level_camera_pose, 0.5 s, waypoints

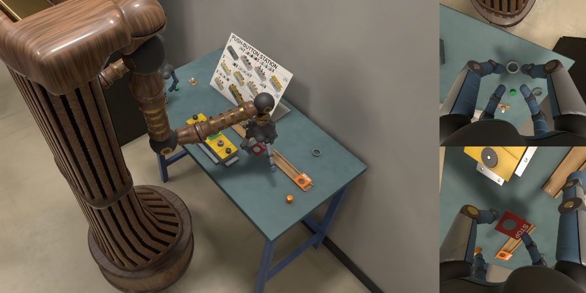R 182 1360 1079, 1 100 1, 91 -1 42, 64, tips 0 -41 179, 133 0 168, 0 42 179, -135 0 167. L -277 1372 1458, -1 100 0, -97 -1 -23, 56, tips 0 37 179, 38 0 179, 0 -38 179, -38 0 179. Base. Camera 1458, 1 78 62, 100 -1 0
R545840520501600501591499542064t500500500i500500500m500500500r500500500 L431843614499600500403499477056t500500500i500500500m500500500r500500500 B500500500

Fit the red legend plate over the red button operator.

R516840530500600500592500539049t500505499i503500498m500494498 L431843615500600499403500477054t500501500i500501500m500501499r499500500
